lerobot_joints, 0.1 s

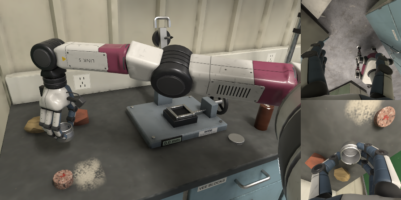R joints 114 -13 -23 11 -156 87 98, 773 -117 91, 1 0 -100, 0 100 0, 45, tips 0 -32 145, 23 22 147, 0 30 147, -23 17 146. L joints 149 56 37 105 109 71 -55, 548 368 82, -1 0 -100, 0 -100 0, 126, tips 0 76 145, 23 -74 147, 0 -74 147, -23 -74 147. Torso joints 131. Camera 323 326 503, 31 -83 -47, -93 -37 3
{"right_j1.pos": 113.7, "right_j2.pos": -12.9, "right_j3.pos": -22.6, "right_j4.pos": 11.2, "right_j5.pos": -156.0, "right_j6.pos": 86.8, "right_j7.pos": 98.5, "right_grip.pos": 35, "right_thumb_x.pos": 0.0, "right_thumb_y.pos": -31.9, "right_thumb_z.pos": 144.8, "right_index_x.pos": 23.0, "right_index_y.pos": 22.4, "right_index_z.pos": 146.9, "right_middle_x.pos": 0.0, "right_middle_y.pos": 30.3, "right_middle_z.pos": 146.7, "right_ring_x.pos": -23.0, "right_ring_y.pos": 17.2, "right_ring_z.pos": 146.5, "left_j1.pos": 148.7, "left_j2.pos": 56.5, "left_j3.pos": 37.0, "left_j4.pos": 105.3, "left_j5.pos": 108.8, "left_j6.pos": 71.0, "left_j7.pos": -55.1, "left_grip.pos": 100, "left_thumb_x.pos": 0.0, "left_thumb_y.pos": 75.7, "left_thumb_z.pos": 144.9, "left_index_x.pos": 23.0, "left_index_y.pos": -74.1, "left_index_z.pos": 146.5, "left_middle_x.pos": 0.0, "left_middle_y.pos": -74.1, "left_middle_z.pos": 146.5, "left_ring_x.pos": -23.0, "left_ring_y.pos": -74.1, "left_ring_z.pos": 146.5, "t1.pos": 131.2}

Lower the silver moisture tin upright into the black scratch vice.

{"right_j1.pos": 115.1, "right_j2.pos": -9.5, "right_j3.pos": -29.0, "right_j4.pos": 12.1, "right_j5.pos": -150.1, "right_j6.pos": 88.0, "right_j7.pos": 93.5, "right_grip.pos": 24, "right_thumb_x.pos": 0.0, "right_thumb_y.pos": -18.5, "right_thumb_z.pos": 141.8, "right_index_x.pos": 23.0, "right_index_y.pos": 13.6, "right_index_z.pos": 144.7, "right_middle_x.pos": 0.0, "right_middle_y.pos": 23.7, "right_middle_z.pos": 145.6, "right_ring_x.pos": -23.0, "right_ring_y.pos": 11.3, "right_ring_z.pos": 144.8, "left_j1.pos": 148.7, "left_j2.pos": 56.5, "left_j3.pos": 37.0, "left_j4.pos": 105.2, "left_j5.pos": 108.8, "left_j6.pos": 71.1, "left_j7.pos": -55.1, "left_grip.pos": 100, "left_thumb_x.pos": 0.0, "left_thumb_y.pos": 75.8, "left_thumb_z.pos": 144.9, "left_index_x.pos": 23.0, "left_index_y.pos": -74.1, "left_index_z.pos": 146.5, "left_middle_x.pos": 0.0, "left_middle_y.pos": -74.1, "left_middle_z.pos": 146.5, "left_ring_x.pos": -23.0, "left_ring_y.pos": -74.1, "left_ring_z.pos": 146.5, "t1.pos": 131.0}
